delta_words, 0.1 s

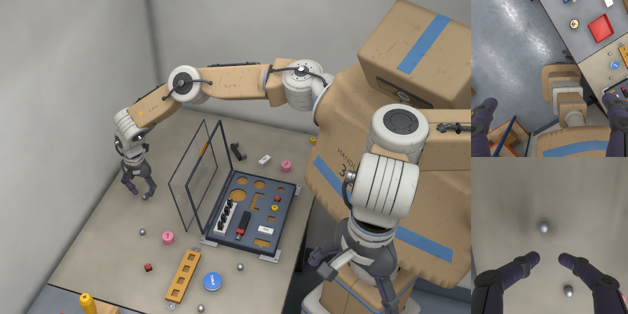R -304 1211 1044, 0 100 0, 95 0 -31, 22, tips 0 -20 146, 0 19 147. L 166 694 402, -2 100 -1, -66 0 75, 126, tips 0 75 146, 0 -74 147. Base. Camera 1275, -1 71 70, 100 1 0

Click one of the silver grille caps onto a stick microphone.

R right 1 down 13 away 27 tipaway 0 close 1i500500500 L right 0 B500500500
